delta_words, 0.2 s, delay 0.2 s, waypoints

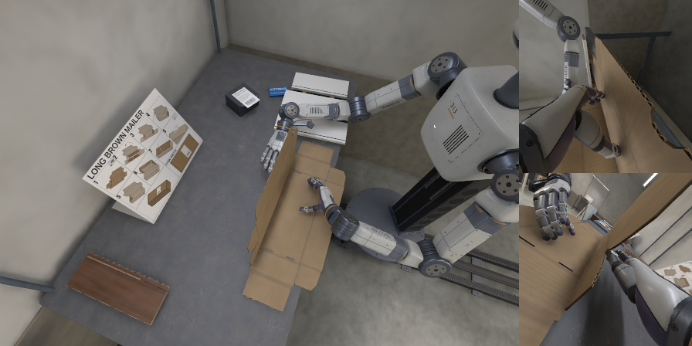R 75 972 614, -13 91 -39, -31 -41 -86, 30, tips 56 104 74, 27 144 97, 4 155 100, -18 145 97, -40 123 85. L 187 969 456, -71 60 36, -41 6 -91, 96, tips 11 9 122, 21 -107 124, 4 -106 126, -13 -107 122, -28 -104 102. Base. Camera 982, 0 86 50, 100 0 0

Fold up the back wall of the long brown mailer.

R left 20 away 50 cw 1 tipleft 1 close 1t499500501i500499500m500499501r500499500l500500500 L left 2 down 10 near 2 tipnear 1 tipright 1 close 11t507498500i505510503m501500500 B500500500
